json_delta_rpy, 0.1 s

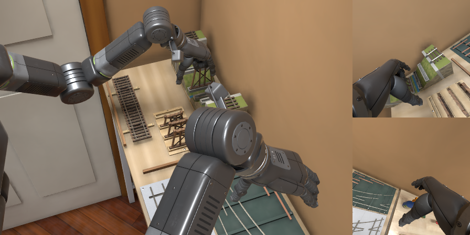R 571 -157 361, 0 0 -100, 100 0 0, 96, tips 15 -12 123, 21 106 124, 4 106 125, -13 107 122, -28 104 102. L 545 350 156, -1 0 -100, -98 -17 1, 62, tips 14 5 124, 15 -99 125, 6 -44 74, -10 -40 65, -22 -39 59. Base. Camera 365 -481 964, 9 64 -76, 99 -15 -1

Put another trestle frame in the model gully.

{"left": {"position": {"x": -9.5, "y": -21.0, "z": -2.3}, "rotation": {"roll": 0.1, "pitch": -0.1, "yaw": 0.0}}}
